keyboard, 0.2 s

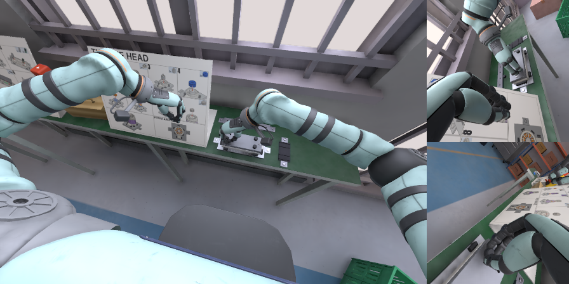R 39 488 282, 0 100 4, -99 0 12, 6, tips 13 29 104, 20 49 105, 5 47 105. L -128 379 296, 0 100 0, -96 0 -28, 0, tips 13 -35 105, 20 -42 105, 6 -42 106. Base. Head 14 52. Camera 1323, -3 87 49, 100 4 0

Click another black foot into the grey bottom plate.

R> f3 w1 x6 thumb 1 -2 1
